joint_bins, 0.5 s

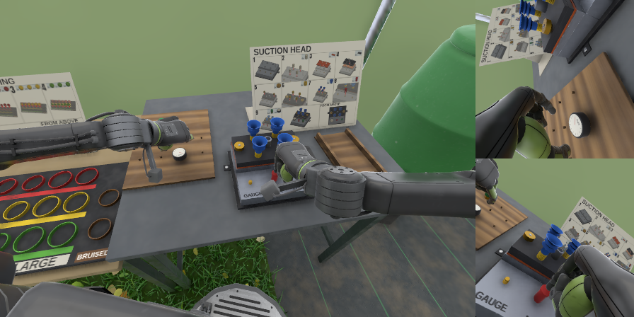R joints 84 39 -96 135 -157 75 -92, 431 -32 102, 30 17 -94, 89 31 34, 0, tips 21 44 80, 18 45 123, 6 43 74, -10 40 66, -22 39 60. L joints 94 71 -105 125 41 -50 14, 490 281 82, 42 39 -82, -67 74 1, 36, tips 15 -12 124, 15 -82 125, 7 -44 74, -10 -40 66, -21 -39 59. Torso joints 365. Base. Head 10 49. Camera 98 15 511, 65 12 -75, 18 -98 0

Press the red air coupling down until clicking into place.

125 128 126 126 124 126 128 0 128 128 128 128 130 128 128 128 128 128 128 128 128 128 128 128 128 128 128 128 128 128 94 128 128 128 128 128 128 128 128 128 128 128 128 128 128 128 128 128 128 128 128 128
